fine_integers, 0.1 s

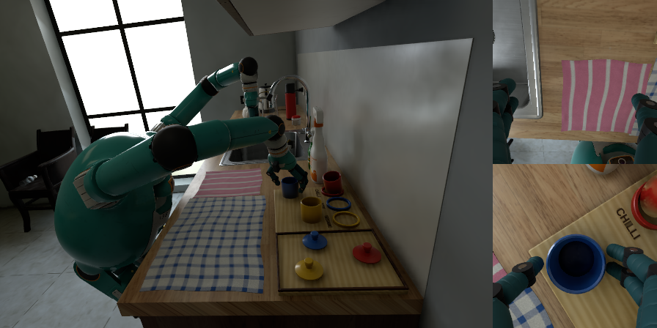R 604 -46 54, 19 33 -93, 87 -49 0, 71, tips 0 -45 145, 12 43 147, -12 43 147. L 489 201 194, 0 0 -100, 0 -100 0, 126, tips 0 75 145, 12 -74 147, -12 -74 147. Base. Camera 563 -848 456, -11 92 -37, 99 7 -11
60409,-4558,5393,-25133,-14616,-4918,7102,0,-4470,14519,1151,4341,14678,-1152,4343,14691,48860,20085,19377,-31414,-7,-4,12610,0,7514,14544,1151,-7404,14655,-1152,-7404,14655,0,0,0

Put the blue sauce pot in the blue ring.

60422,-4560,5423,-25137,-14608,-4922,5218,0,-3270,14519,1151,3241,14678,-1152,3243,14691,48869,20077,19373,-31412,-7,-3,12610,0,7514,14544,1152,-7404,14655,-1151,-7404,14655,-3,-11,0
